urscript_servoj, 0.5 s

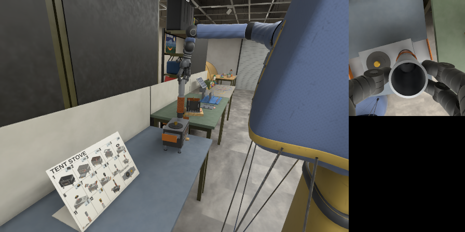R joints 125 71 -125 106 -79 3 -138, 704 -590 528, 16 -4 -99, -15 -99 1, 40, tips 0 -32 176, 15 31 178, -15 31 178. Torso joints 899. Base. Camera 182 664 721, 39 -85 -34, -90 -43 5
servoj([2.1875, 1.2313, -2.1842, 1.8518, -1.3794, 0.0520, -2.4094])
rq_move(188)
set_thumb([0.000, -0.032, 0.176])
set_index([0.015, 0.031, 0.178])
set_middle([-0.015, 0.031, 0.178])
set_torso([0.899])
set_base([0.000, 0.000, 0.0000])

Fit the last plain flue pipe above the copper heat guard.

servoj([2.1663, 1.2350, -2.1869, 1.8506, -1.3591, 0.0392, -2.4123])
rq_move(213)
set_thumb([0.000, -0.006, 0.166])
set_index([0.015, 0.009, 0.171])
set_middle([-0.015, 0.010, 0.171])
set_base([0.000, 0.000, 0.0002])
